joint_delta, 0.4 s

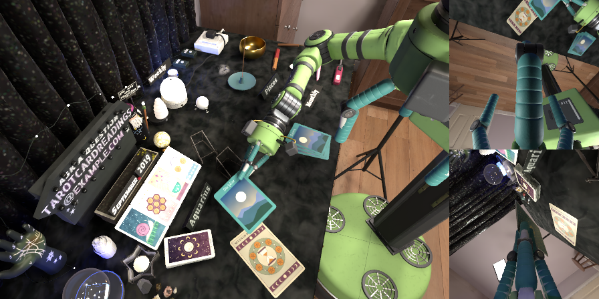R joints 20 62 -38 117 33 -22 117, 556 -196 116, 81 48 -34, -27 -20 -94, 4. L joints 144 -6 -132 42 -24 107 -143, 477 18 456, 0 0 -100, 0 -100 0, 102. Torso joints 651. Camera 733 127 715, -23 -56 -80, -91 40 -2

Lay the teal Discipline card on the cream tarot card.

R493314486478411395511496
